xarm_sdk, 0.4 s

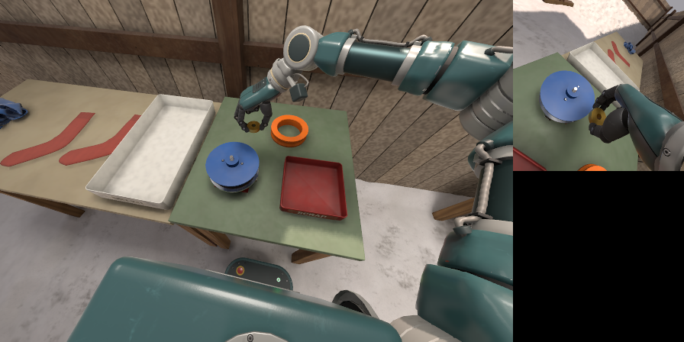R 488 96 1020, 0 1 -100, -18 98 1, 29, tips 15 26 124, 24 68 125, 6 72 125, -10 43 56, -22 42 51. Base. Camera 121 12 1383, 51 11 -85, 20 -98 0
arm.set_servo_cartesian([487.8, 95.8, 1020.3, 179.6, 0.2, -169.4])
arm.set_gripper_position(254)
arm.move_thumb(14.9, 26.1, 123.8)
arm.move_index(24.1, 67.9, 124.8)
arm.move_middle(5.6, 71.6, 125.5)
arm.move_ring(-9.9, 43.1, 55.5)
arm.move_little(-22.2, 42.0, 50.9)
base.move(0.0, 0.0, 0.0)

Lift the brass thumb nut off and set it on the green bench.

arm.set_servo_cartesian([538.1, 60.5, 930.1, 179.2, 0.2, -193.8])
arm.set_gripper_position(124)
arm.move_thumb(16.8, 48.2, 116.7)
arm.move_index(22.6, 59.5, 122.7)
arm.move_middle(5.8, 58.0, 120.7)
arm.move_ring(-10.2, 42.4, 56.0)
arm.move_little(-21.6, 41.6, 51.0)
base.move(-0.1, 0.0, 0.0)
